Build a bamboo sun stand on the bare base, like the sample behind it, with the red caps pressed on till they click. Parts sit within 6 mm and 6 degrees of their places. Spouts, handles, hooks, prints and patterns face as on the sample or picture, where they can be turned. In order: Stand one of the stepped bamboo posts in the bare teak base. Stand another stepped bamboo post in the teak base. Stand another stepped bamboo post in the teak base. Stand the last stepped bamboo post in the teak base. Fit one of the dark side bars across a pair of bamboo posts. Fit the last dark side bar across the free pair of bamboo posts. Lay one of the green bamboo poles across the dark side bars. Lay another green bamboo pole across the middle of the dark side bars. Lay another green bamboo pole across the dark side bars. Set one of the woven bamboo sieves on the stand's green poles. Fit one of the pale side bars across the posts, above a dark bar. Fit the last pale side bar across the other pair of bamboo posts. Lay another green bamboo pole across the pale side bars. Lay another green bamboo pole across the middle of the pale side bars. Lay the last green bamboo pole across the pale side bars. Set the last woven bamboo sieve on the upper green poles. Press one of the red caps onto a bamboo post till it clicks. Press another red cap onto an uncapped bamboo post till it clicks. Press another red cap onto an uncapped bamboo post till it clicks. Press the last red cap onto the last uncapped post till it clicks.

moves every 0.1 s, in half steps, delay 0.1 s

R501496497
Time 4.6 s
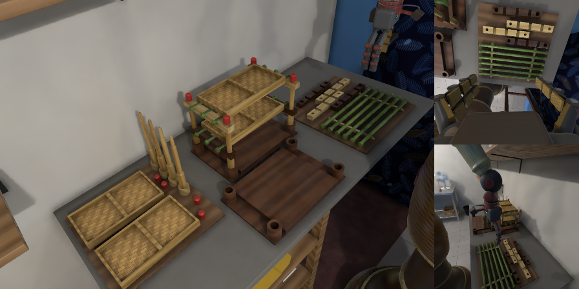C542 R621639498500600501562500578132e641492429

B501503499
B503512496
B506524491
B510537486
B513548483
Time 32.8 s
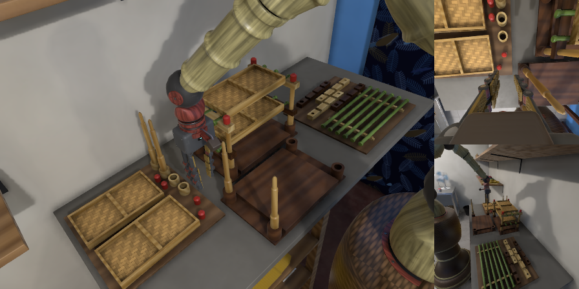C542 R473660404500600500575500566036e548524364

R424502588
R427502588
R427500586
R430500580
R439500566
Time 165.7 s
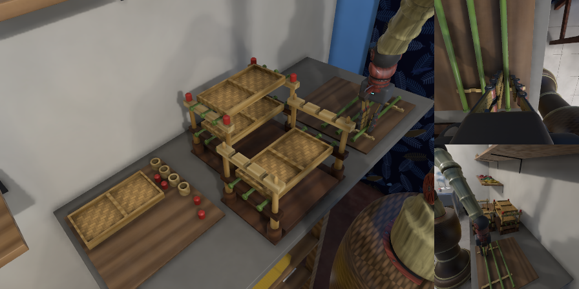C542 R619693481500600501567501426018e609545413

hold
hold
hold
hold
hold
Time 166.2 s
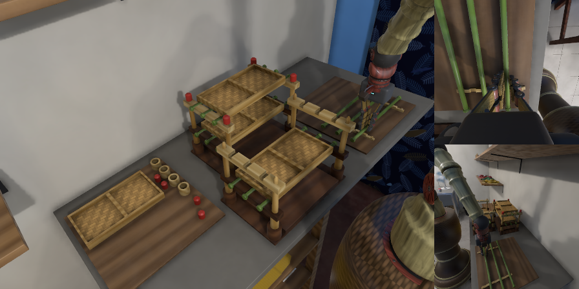C542 R619693481500600501567501426011e609545413

R500486497
R500468497
R499440496
R493412490
R484392483
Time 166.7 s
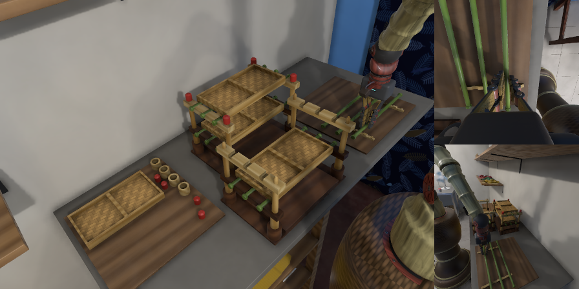C542 R619688481500600501567501426010e608542410

R475386474
R466390464
R459392459
R453396453
R448400448
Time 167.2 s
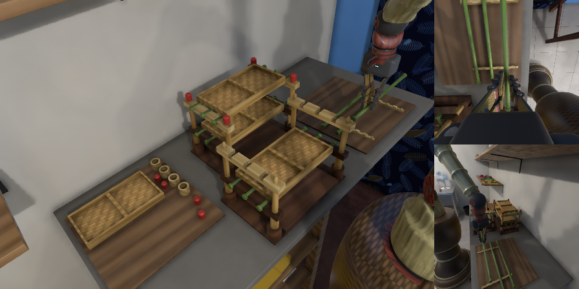C542 R612662474500600502567501426010e603526393

R444406443
R441410440
R435420434
R430428431
R424438426
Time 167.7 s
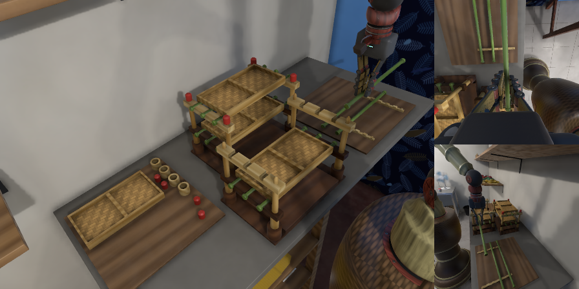C542 R598640460500600502567501426010e597514371

R420452421
R417464418
R415472418499502501500
R413480417
R413486417
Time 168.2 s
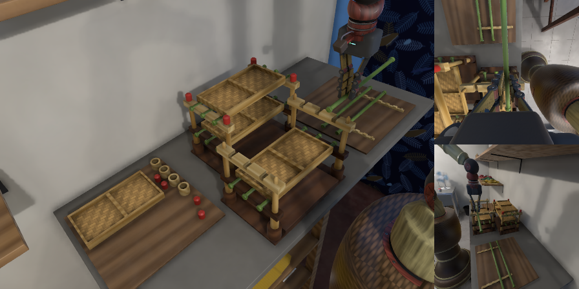C542 R578629441501600502567501426010e595509350

R412492415
R413496417
R413502417
R413506417
R415512418
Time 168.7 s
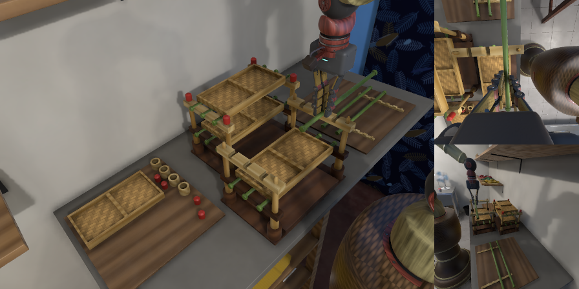C542 R556628421501600502567501425010e597509338

R415522418
R417528424
R424534428
R439532442
R457526458
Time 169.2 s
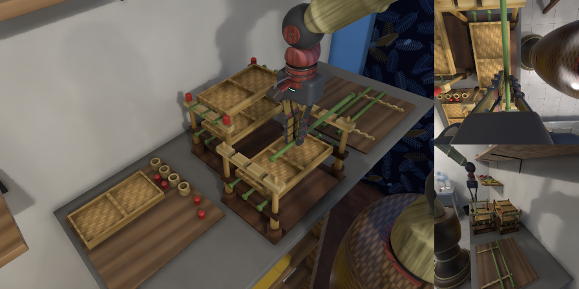C542 R535634402501600502567501425010e597509338

R475514477
hold
R500500497
hold
hold
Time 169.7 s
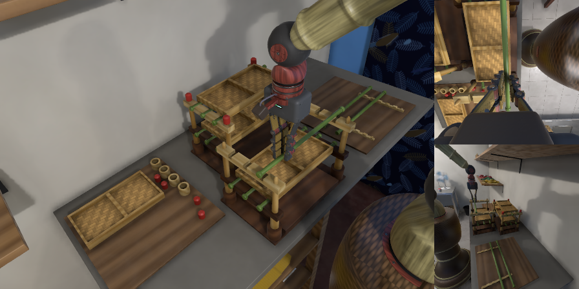C542 R529638396499600501567501425010e595510340

hold
hold
R504498502
R506498503
hold
hold
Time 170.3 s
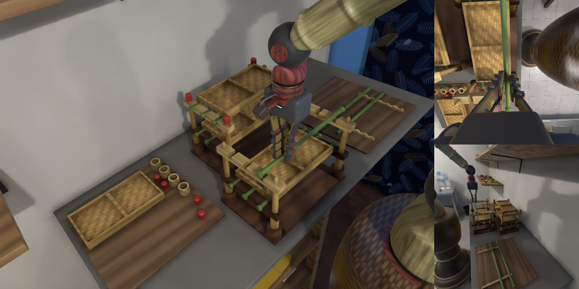C542 R529638396499600501567501425010e595510340

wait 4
R503508500
R501518501
R501522501
R501516501500500500510
R503508500500500500508
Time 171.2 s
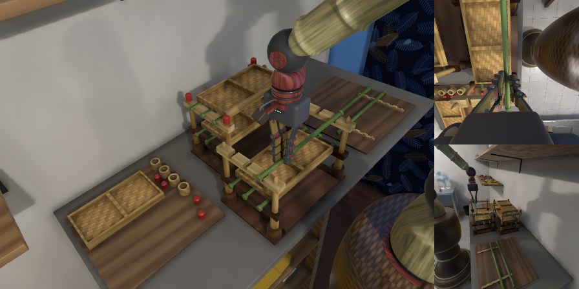C542 R529642396500600501567501425010e593510342

Re500506497
hold
hold
hold
hold
